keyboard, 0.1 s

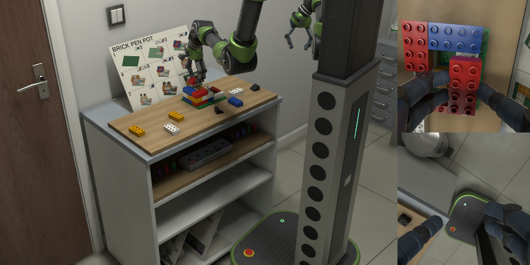R 419 726 1936, 0 100 0, 98 0 -20, 46, tips 0 -32 145, 12 31 147, -12 31 147. L -39 816 1824, 4 100 -7, -62 8 78, 25, tips 0 21 144, 12 -21 146, -12 -21 147. Base. Camera 930, -2 51 86, 100 3 0

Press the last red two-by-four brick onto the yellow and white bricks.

L> f7 x15
